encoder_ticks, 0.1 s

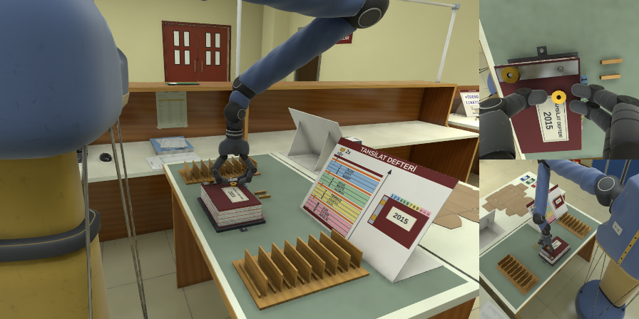R joints 63 85 -108 129 -53 -29 -151, 348 -491 886, 0 0 -100, 10 -99 0, 37, tips 0 -31 159, 15 29 160, -15 29 160. Torso joints 922. Base. Camera -664 -379 1333, 94 -12 -33, -12 -99 3
2764,3010,818,3514,1440,1720,332,37,0,-31,159,15,29,160,-15,29,160,922,0,0,2048

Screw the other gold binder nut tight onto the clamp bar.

2754,3009,813,3510,1455,1713,324,37,0,-31,159,15,29,160,-15,29,160,922,0,0,2048
